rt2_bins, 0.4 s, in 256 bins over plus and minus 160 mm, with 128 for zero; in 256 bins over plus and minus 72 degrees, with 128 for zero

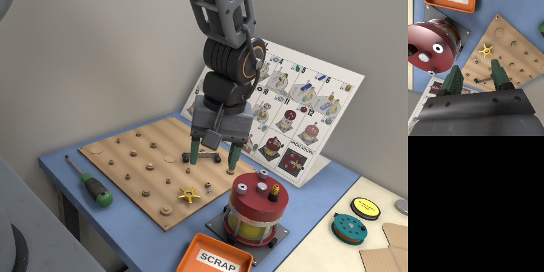R 458 -22 126, 0 0 -100, -63 78 0, 58. Base. Camera 58 -277 455, 70 49 -52, 64 -75 15

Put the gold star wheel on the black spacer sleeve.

0 125 144 124 129 128 157 97 128 128 128
